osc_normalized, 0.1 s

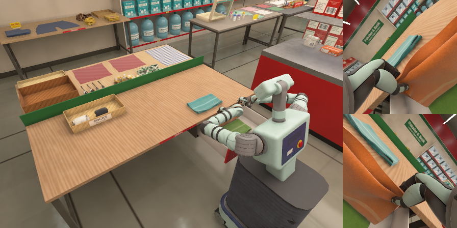R 551 -308 768, 25 0 -97, 97 0 25, 4, tips 14 28 105, 19 44 106, 3 45 105. L 552 -87 768, 25 0 -97, -97 1 -25, 5, tips 14 -26 105, 18 -42 105, 3 -44 105. Base. Camera -219 959 1814, 62 -45 -64, -59 -81 0

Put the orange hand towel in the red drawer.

[-0.002, 0.002, -0.053, 0.000, 0.000, 0.000, 1.00, 0.000, 0.000, 0.000, 0.000, 0.000, 0.000, 0.000, 0.000, 0.000, 0.002, -0.001, -0.054, 0.000, 0.000, 0.000, 1.00, 0.000, 0.000, 0.000, 0.000, 0.000, 0.000, 0.000, 0.000, 0.000, 0.000, 0.000, 0.000]
